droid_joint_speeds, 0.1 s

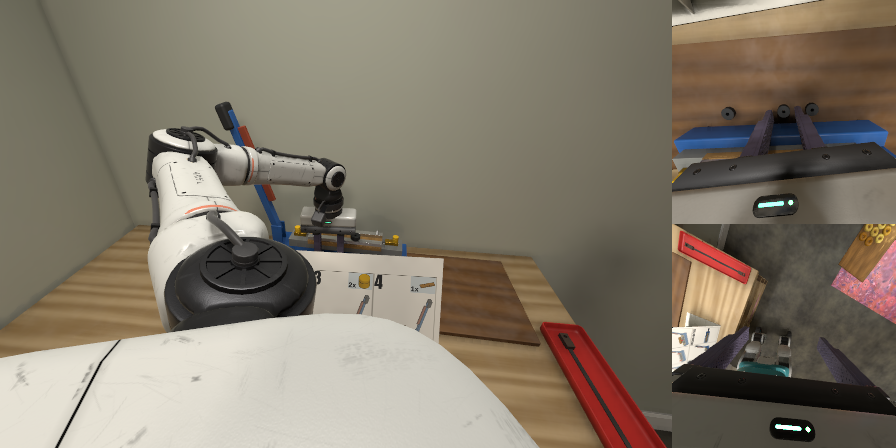R joints 126 15 -84 68 -61 115 -118, 435 -72 460, 0 0 -100, 0 -100 0, 128. L joints 82 114 -102 86 95 -70 45, 180 690 54, 0 0 -100, -97 26 0, 40. Torso joints 395. Base. Head 80 32. Camera 86 88 566, 15 83 -53, 98 -18 0

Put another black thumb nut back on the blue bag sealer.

[0.00, 0.01, 0.00, 0.01, 0.00, 0.00, 0.00, 0.00, -0.01, -0.12, -0.26, -0.09, 0.06, 0.28, 0.00, 0.69, 0.000, 0.000, 0.000, 0.00, 0.00, 0.00]
